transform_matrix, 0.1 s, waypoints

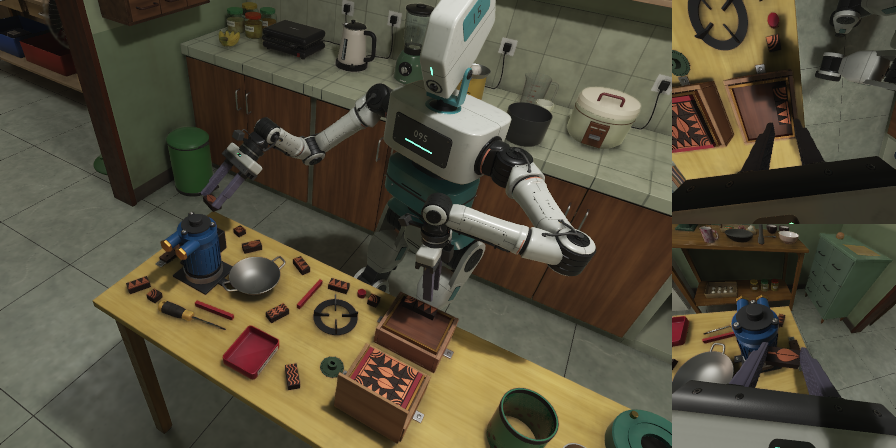R 636 -345 206, 77 -4 -64, -5 -100 0, 58. L 355 275 151, -4 15 -99, -95 -31 0, 36. Base. Camera 1133 677 1056, -54 -54 -65, -74 66 7
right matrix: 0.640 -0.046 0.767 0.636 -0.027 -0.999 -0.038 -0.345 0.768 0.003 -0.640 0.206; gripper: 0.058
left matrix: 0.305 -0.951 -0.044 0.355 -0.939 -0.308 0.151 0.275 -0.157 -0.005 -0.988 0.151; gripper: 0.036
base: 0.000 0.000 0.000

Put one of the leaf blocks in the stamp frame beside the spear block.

right matrix: 0.637 -0.142 0.757 0.643 -0.094 -0.990 -0.106 -0.318 0.765 -0.004 -0.644 0.244; gripper: 0.048
left matrix: 0.311 -0.949 -0.052 0.355 -0.938 -0.315 0.145 0.275 -0.154 0.003 -0.988 0.152
